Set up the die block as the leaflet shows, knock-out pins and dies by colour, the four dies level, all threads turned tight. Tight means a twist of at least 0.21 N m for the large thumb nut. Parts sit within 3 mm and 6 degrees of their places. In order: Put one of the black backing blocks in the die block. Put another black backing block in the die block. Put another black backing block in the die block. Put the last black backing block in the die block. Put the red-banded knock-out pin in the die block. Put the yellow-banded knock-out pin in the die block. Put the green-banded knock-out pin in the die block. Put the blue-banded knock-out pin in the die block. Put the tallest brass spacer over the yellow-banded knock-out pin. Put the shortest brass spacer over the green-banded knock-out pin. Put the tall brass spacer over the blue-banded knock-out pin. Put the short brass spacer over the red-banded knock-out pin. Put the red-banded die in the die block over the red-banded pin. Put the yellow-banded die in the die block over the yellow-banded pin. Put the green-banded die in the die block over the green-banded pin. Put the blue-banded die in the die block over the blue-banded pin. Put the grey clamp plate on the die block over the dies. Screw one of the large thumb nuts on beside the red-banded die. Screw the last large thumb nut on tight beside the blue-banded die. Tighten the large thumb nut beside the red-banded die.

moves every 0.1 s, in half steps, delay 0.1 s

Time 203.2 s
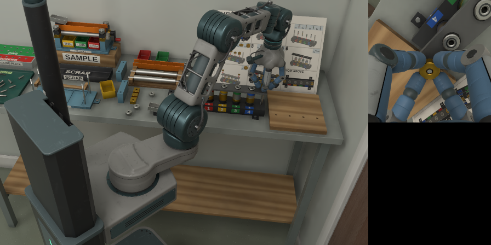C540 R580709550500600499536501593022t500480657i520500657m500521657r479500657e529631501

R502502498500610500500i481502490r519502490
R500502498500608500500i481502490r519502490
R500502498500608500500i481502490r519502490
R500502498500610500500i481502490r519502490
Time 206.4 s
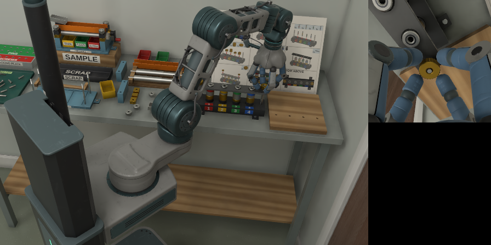C540 R580710550500600500594500533033t500474657i526500657m500526657r474500657e527631503

R500498500498386500500
R500500500500386502500
R500500500500386502500
R500500500500386500500
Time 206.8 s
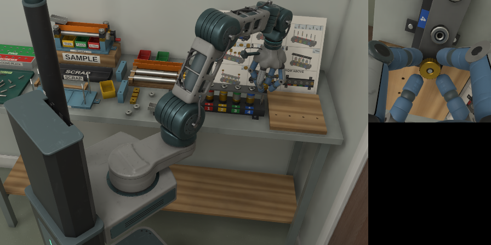C540 R580709550500600499537500593033t500474657i526500657m500526657r474500657e529631502

R500500500500386500500
R500498500500386500500
R500500500500386500500
R500500500500386500500
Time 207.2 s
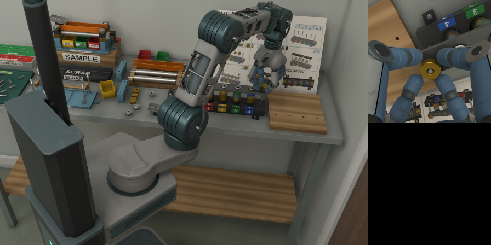C540 R580709550500600500454500589033t500474657i526500657m500526657r474500657e530632499

R500498500500386500500
R500498500500388502500
R500500500500386502500
R500500500500386500500t500504500i495500500m500496500r505500500
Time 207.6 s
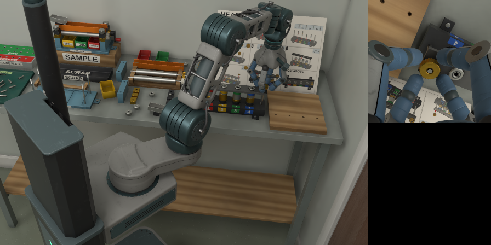C540 R580709550500600500403500523033t500474657i526500657m500526657r474500657e532633498

R500500498500386500500
R500500500500412500500t500504500m500496500r505500500
R500500500500458500500t500504500i495500500m500496500r501500500
R500500500t500499500i499500499m500499500r502500499
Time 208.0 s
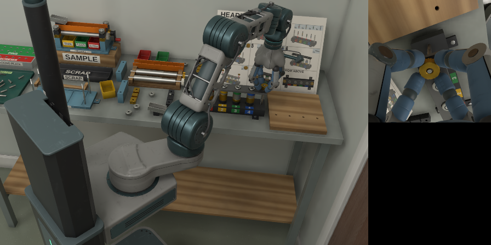C540 R580709550500600499407500463026t500478657i522500658m500523658r477500658e533633497

Rt500504498i491500496m500492496r509500496
R500500500500500500500t500509495i485500492m500485492r517500492
R500500500t500512494i480500490m500481490r521500490
hold
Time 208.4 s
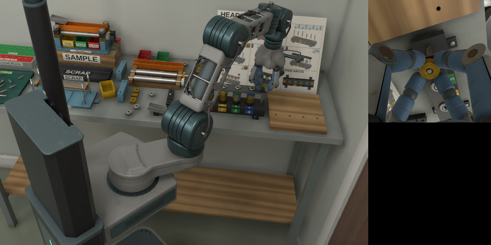C540 R580709550500600499407500463022t500480656i520500657m500521657r479500657e533633497

R500498500500526500500r519500490
R500498500500572500500
R500500500500604500500
R500500500500612498500
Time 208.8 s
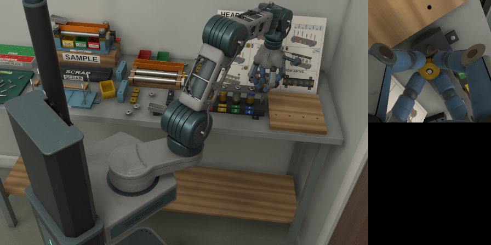C540 R580709550500600500400500508022t500480656i520500657m500521656r479500657e533633498

R500498500500614498500
R500498500500616500500
R500500500500614500500
R500498500500614500500
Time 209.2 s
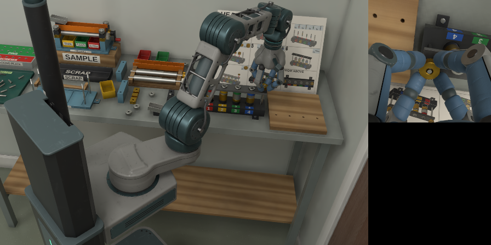C540 R580709550500600500440500580022t500480656i520500657m500521656r479500657e531632499

R502498500500616500500
R502498500500616500500
R502498500500614500500
R502500500500614500500
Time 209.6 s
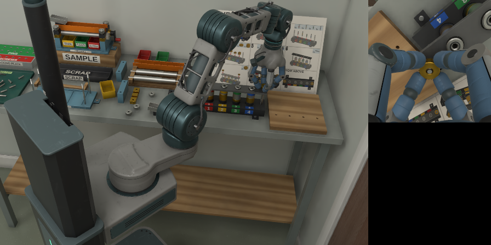C540 R580709550500600500522500598022t500480656i520500657m500521656r479500657e529631501

R500500500500614500500
R502498500500614500500
R502498500498616500500
R500500500498616500500e496498506
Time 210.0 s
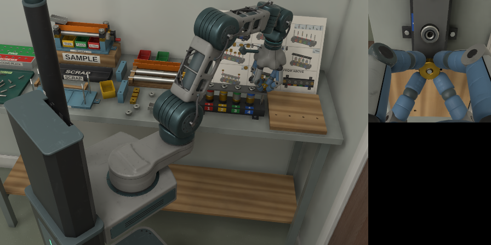C540 R580710550500600500588501547022t500480656i520500657m500521656r479500657e527631504

R500500498500614498500
R502498498500614498500
R500498498500616500500
R500500498500614500500
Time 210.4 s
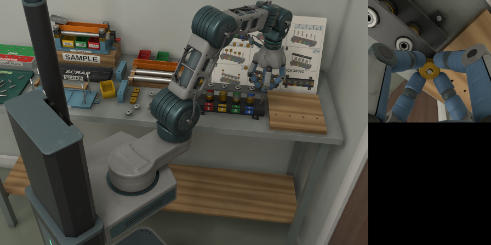C540 R580710550500600500593500464022t500480656i520500657m500521656r479500657e525631505

R500500498500614500500
R500498498500616500500
R500498498500616500500
R500498500500614500500
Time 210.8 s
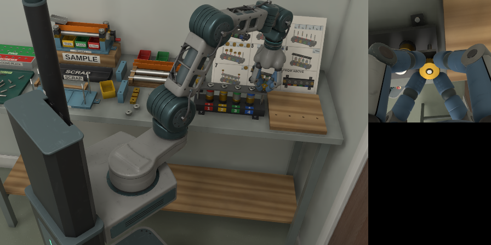C540 R580710550500600500534500406022t500480656i520500657m500521656r479500657e524631508

R500498500500614500500t500505498i490500496m500491496r510500496
R500498500500614498500t500499500i501500500m500499500r501500500
R500500500500588498500t500498500i502500500m500502500r498500500
R500500500500544500500t500497500i503500500m500503500r498500500
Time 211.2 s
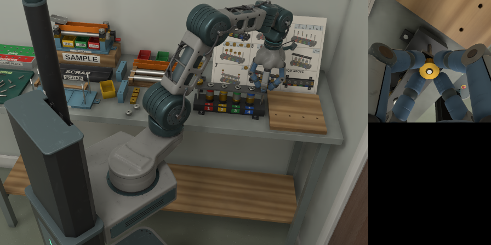C540 R580710550500600500458500409025t500478656i522500657m500522657r478500658e522632510

Rr498500499
Rt500499500
Rt500501500
Rt500501500i502500500r499500500
R500500500500492500500t500499500m500501500r498500500
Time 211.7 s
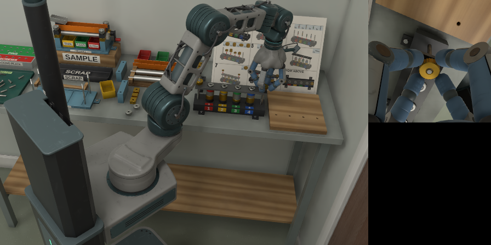C540 R580710550500600500453500412028t500477656i523500657m500524657r476500657e522632510

R500500500500452500500t500498501i502500500
R500500498500410500500t500497501
R500500498500390500500m500501501
R500498500500386500500
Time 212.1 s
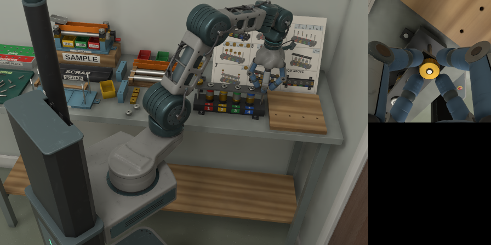C540 R580710550500600500496500400031t500475657i525500657m500525657r474500657e523631508

R500498500500386500500
R500500500500386500500
R500500500500386500500
R500500500500386500500
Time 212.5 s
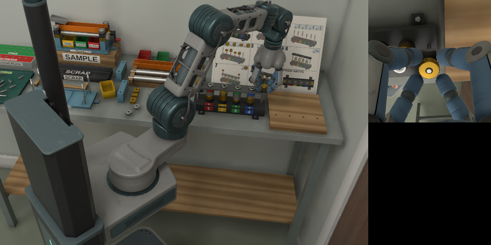C540 R580709550500600500573500432033t500474657i526500657m500526658r474500657e524631506

R500500500500384502500
R500500500500384502500
R500500500500386500500
R500500500500386500500
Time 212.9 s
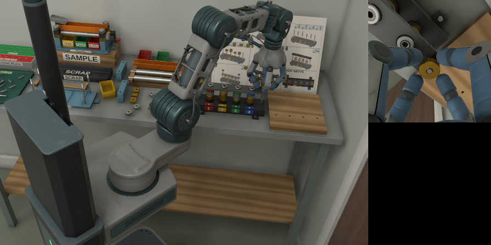C540 R580710550500600500599500511033t500474657i526500657m500526658r474500657e527631504

R500500498500386500500
R500500498500386500500
R500500500500386500500
R500500502500386500500
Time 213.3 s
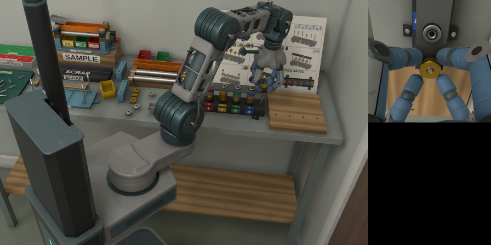C540 R580709550500600500557500582033t500474657i526500657m500526658r474500657e528631502

R500500500500386500500
R500500500500386500500
R500500500500386500500
R500500500500386500500
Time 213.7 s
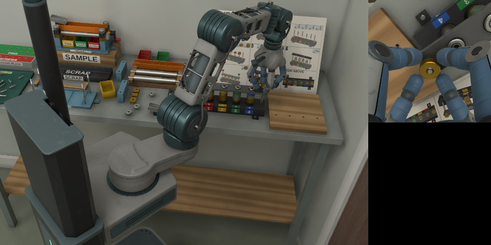C540 R580710550500600500475500597033t500474657i526500657m500526658r474500657e530631499

R500498500500386500500
R500498500500386500500
R500500500500386500500
R500502500500386500500t500504500i495500500m500494499r504500500
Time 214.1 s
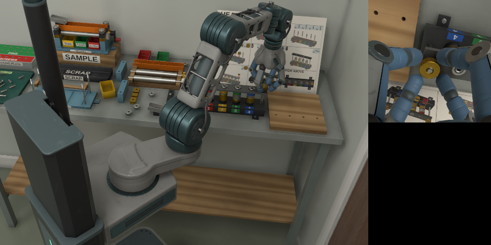C540 R580709550500600500411500545033t500474657i526500657m500526658r474500657e532632498

R500500500500386500500
R500500500500394500500t500505500m500494500
R500500498500434500500t500505500i495500500m500501500r504500500
R502500500500476500500t500499500i500500499m500501500r501500501
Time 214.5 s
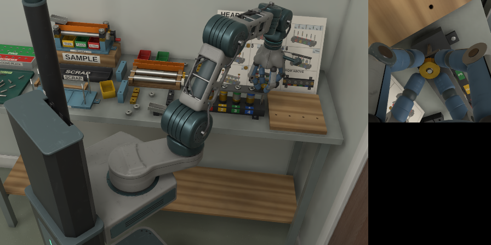C540 R580710550500600500405500468025t500478658i522500658m500522658r477500657e533633497

R500500500t500504498i493500497m500492496r507500497
Rt500509495i486500493m500482492r514500493
R500500500500508500500t500511495i483500492m500480491r517500491
R500500500500548500500t500508496i486500493m500486493r513500493
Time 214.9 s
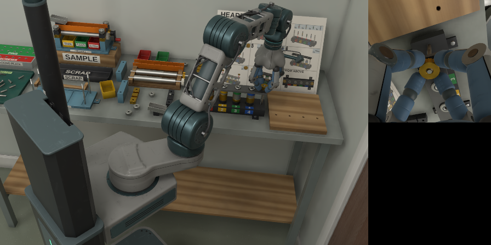C540 R580710550500600500407500464023t500479657i521500657m500521657r479500657e533633497

R500498500500590500500t500508496m500485493r513500493
R500498500500610498500
R500498500500614498500t500509496i484500493m500483492r515500493
R500498500500616500500t500511495i482500491m500481490r517500491
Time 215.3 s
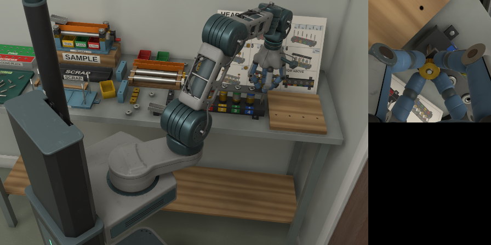C540 R580710550500600500404500529022t500479656i520500657m500521657r479500657e532632498

R502498500500614500500r518500491
R502498500500614500500
R502498500500614500500m500480490
R502498500500614500500
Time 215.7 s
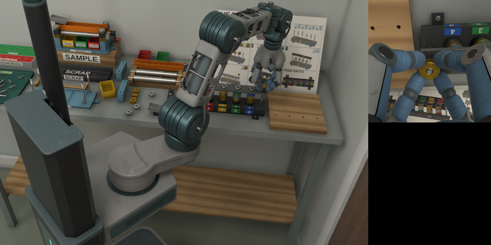C540 R580710550500600500459500591022t500480656i520500657m500520657r479500656e530631500

R500498500500616498500
R500498500500616498500
R502498498500614500500
R502498498500614500500
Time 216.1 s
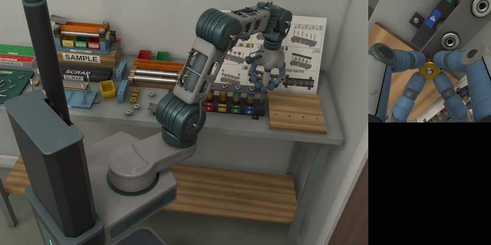C540 R580710550500600500542500591022t500479656i520500657m500520657r479500656e528631502

R500498500500614500500
R500498500500614500500
R500498498500614500500
R500498498500614500500
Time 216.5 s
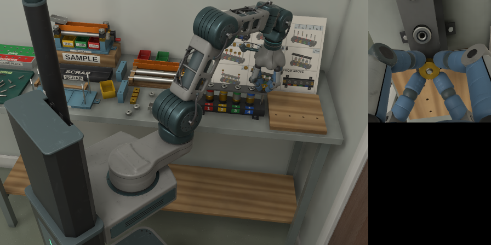C540 R580710550500600500596500528022t500479656i520500657m500520657r479500656e526631504

R500498498500614500500
R500498498500614500500
R500498500500614500500
R500498500500616500500
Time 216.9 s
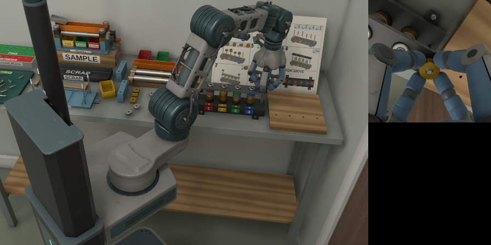C540 R580710550500600500584500446022t500479657i520500657m500520657r479500656e524631507

R500498500500614500500
R500498500500614500500
R500498500500614500500t500508496i486501493m500485493r514501493
R500498500500614500500t500503499i495500498m500495498r505500498
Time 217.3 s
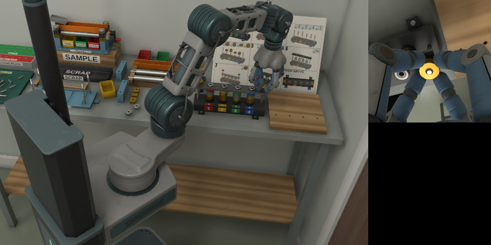C540 R580710550500600500514500401022t500479657i520500657m500520657r479500657e522632509

R500498500498606500500t500499500i501500500m500501500r499500500
R500500500498568500500t500497500i503500500m500503500r497500500
Ri503500500
hold
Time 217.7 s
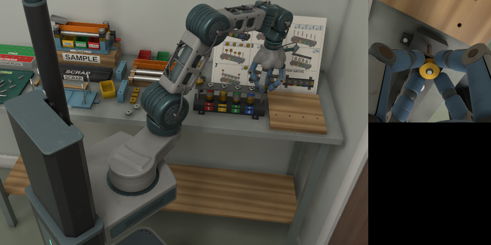C540 R580710550500600499454499411027t500477657i522500657m500523657r477500657e522632511

Ri502500500m500502500
R500498500500492500500t500499500i502500500m500502500r499500500
R500498500500452500500t500498501m500502500
R500500500500410500500r498500501
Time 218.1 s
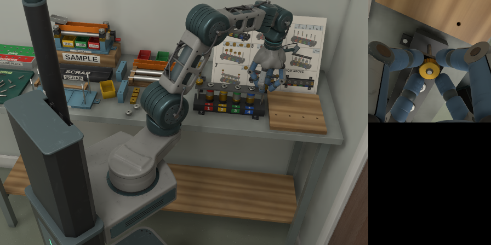C540 R580710550500600499460499409030t500476657i525500657m500525657r476500657e522632510

R500502498500390500500i501500500
R500500498502386500500
R500500500502386500500
R500500500500386500500
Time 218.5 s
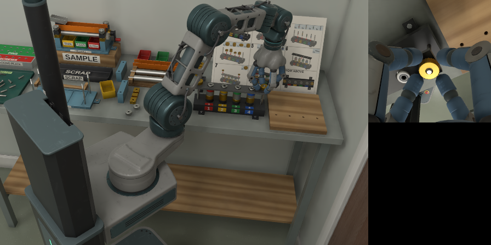C540 R580710550500600500539500408032t500474658i526500657m500526657r474500658e523631508

R500500500498386500500
R500498500500386502500
R500500500500388502500e515500483
R500500500500388500500
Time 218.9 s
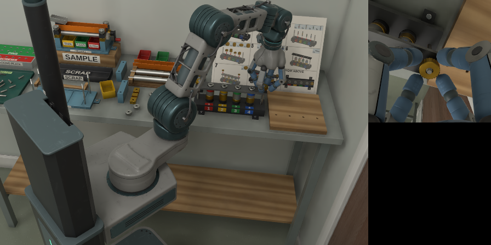C540 R580710550500600500595500468032t500474658i526500657m500526657r474500658e526631505

R500500498500386500500
R500500500500386502500
R500500500500386502500
R500500500500386500500
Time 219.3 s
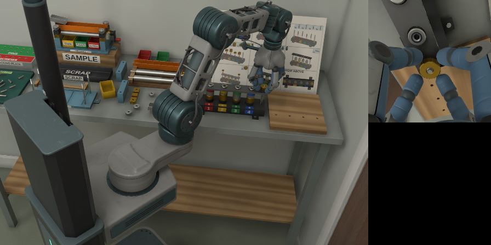C540 R580710550500600500586500550032t500474658i526500657m500526657r474500658e528631503

R500500500500386500500
R500500500500386500500
R502500500500386500500
R500498500500388500500
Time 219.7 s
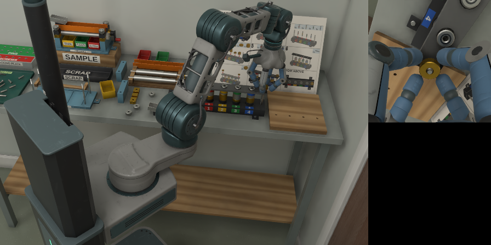C540 R580710550500600500518500598032t500474658i526500657m500526657r474500658e530631501

R498500500500388500500
R500500500500386500500
R502500500500386500500
R500500500500386500500
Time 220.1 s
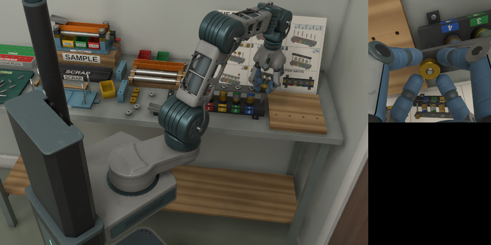C540 R580710550500600500438500579032t500474658i526500657m500526657r474500658e531632499

R500500500500386500500
R500500500500386500500t500505500i495500500m500495500r505500500
R500500500500386500500
R500500500500394500500t500505500r505500500
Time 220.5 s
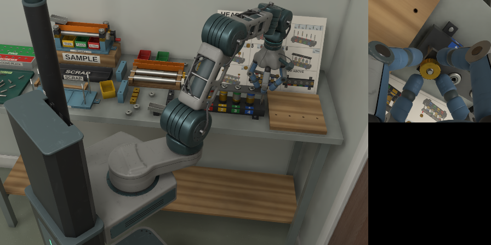C540 R580710550500600500400500505029t500476658i524500657m500524657r476500658e533633497

R500500498500434500500t500505500i495500500m500500499r506500500
Rt500503498i496500498m500495498r505500498
R500500500t500508496i489500495m500487494r512500494
R500500500500500500500t500512493i482500490m500480490r519500489
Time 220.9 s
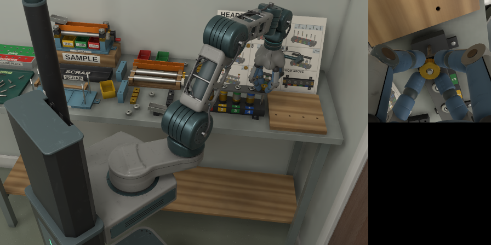C540 R580710550500600500406500466025t500479658i522500658m500523657r478500658e533633497

Rt500513494i481500490m500480490r520500489
Rt500512494
hold
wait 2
R498496498
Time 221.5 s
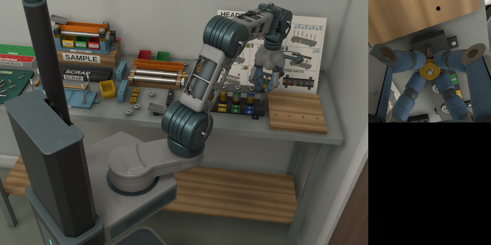C540 R580710550500600500406500466022t500480657i520500657m500521657r480500657e533633497

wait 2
R500496498500548500500
R500498498500594500500
R500498498500612500500
R500496498500614500500
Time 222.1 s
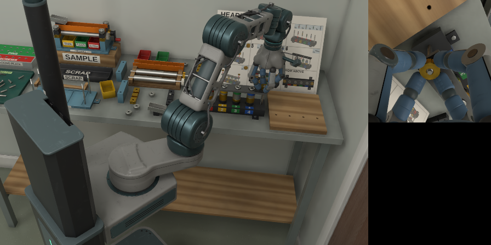C540 R580710550500600500400500509022t500480657i520500657m500521657r480500657e532632497

R500496500500614500500
R500498500500614500500
R500498500500614500500
R500496500500614500500
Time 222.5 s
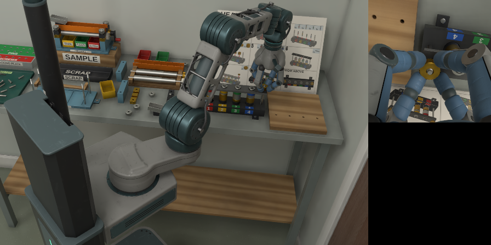C540 R580710550500600500442500581022t500480657i520500657m500521657r480500657e531631499

R500496500500614500500
R500498500500614500500
R500498500500614500500
R500496500500614500500
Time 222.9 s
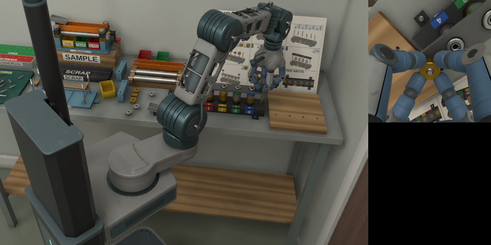C540 R580710550500600500523500597022t500480657i520500657m500521657r480500657e529631501

R500496500500614500500
R500498500500614500500
R500498500500614500500
R502498498500614500500
